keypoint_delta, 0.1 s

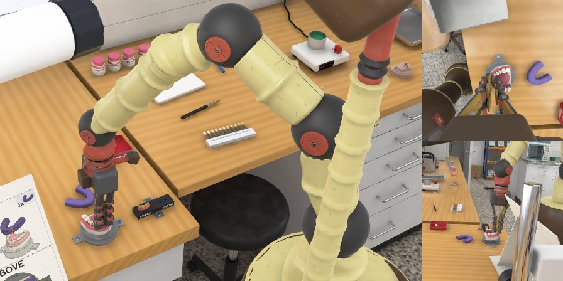R -163 1221 1152, 1 100 0, -50 1 86, 5. Base. Camera 1288, 5 64 77, 100 -8 0

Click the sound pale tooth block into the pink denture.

R500502500497501505502500495 B500500500
